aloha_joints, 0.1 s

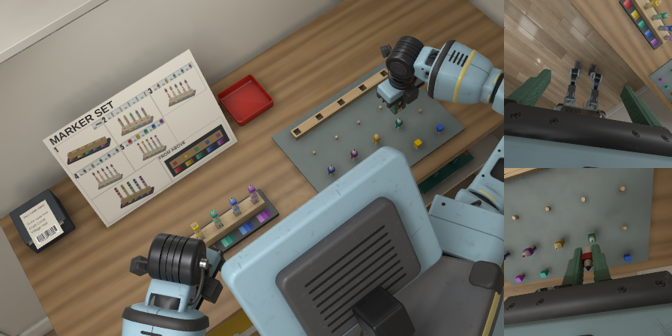R joints 112 108 -87 103 91 -87 25, 295 -635 113, 1 -1 -100, -50 -87 0, 15. L joints 152 18 -81 86 -57 110 -103, 423 54 423, 0 0 -100, 0 -100 0, 110. Torso joints 394. Base. Camera 92 228 1481, 30 -36 -88, -89 -43 -13
[2.654, 0.309, -1.415, 1.501, -0.996, 1.911, -1.803, 1.00, 1.960, 1.891, -1.520, 1.805, 1.582, -1.516, 0.434, 0.13, 0.394, 0.000, 0.000, 0.000]

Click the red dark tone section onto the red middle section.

[2.666, 0.305, -1.410, 1.490, -0.992, 1.920, -1.804, 1.00, 1.981, 1.824, -1.473, 1.892, 1.591, -1.574, 0.587, 0.00, 0.390, 0.000, 0.000, 0.000]
